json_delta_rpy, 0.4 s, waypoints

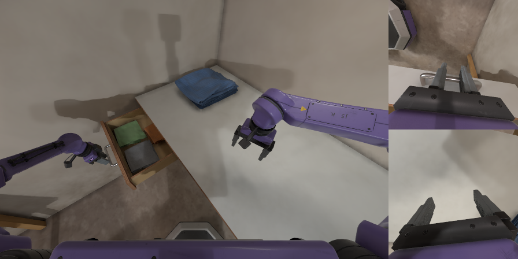R 400 -197 962, 0 0 -100, 56 83 0, 94. L 484 479 715, 14 -20 -97, 81 58 0, 32. Base. Head 0 52. Camera 125 1 1425, 62 0 -78, 0 -100 0

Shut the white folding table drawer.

{"right": {"position": {"x": 0.4, "y": -0.6, "z": -0.5}}, "left": {"position": {"x": 34.4, "y": -48.5, "z": 0.7}, "rotation": {"roll": -0.1, "pitch": -0.2, "yaw": -0.1}}, "head": {"pan": 0.1, "tilt": 0.0}}
